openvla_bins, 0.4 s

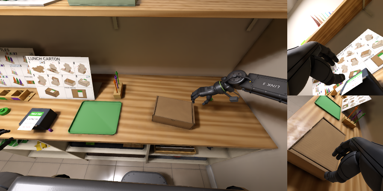R 311 39 596, -1 68 73, -95 -24 20, 40, tips 13 13 104, 18 66 105, 3 66 105, -11 66 102, -23 68 92. L -623 186 486, 3 -34 94, -1 94 34, 30, tips 13 -18 105, 17 -61 105, 3 -61 105, -10 -61 102, -23 -63 92. Base. Head 3 50. Camera 632, 0 -64 -77

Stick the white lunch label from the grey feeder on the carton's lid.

141 129 127 128 128 128 127 128 128 128 128 128 128 128 128 128 128 128 128 128 128 128 128 128 128 128 128 128 95 128 128 128 128 128 128 128 128 128 128 128 128 128 128 128 128 141 128 128 128
